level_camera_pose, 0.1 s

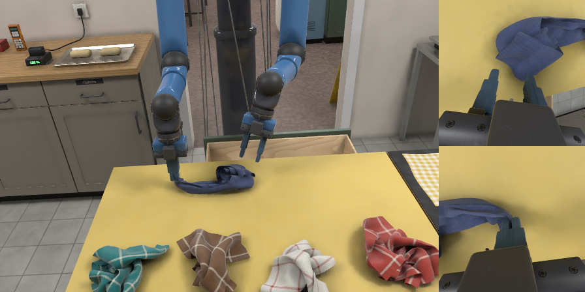R -187 709 955, 0 99 -11, -100 0 1, 3. L 46 676 992, -29 93 -24, -93 -22 30, 40. Base. Camera 1547, -4 54 84, 100 7 0
R453677489500599489400500501003 L511669498471593476407478530040 B500500500

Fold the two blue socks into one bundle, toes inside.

R453677489500599489400500501000 L511670499467590473406471518037
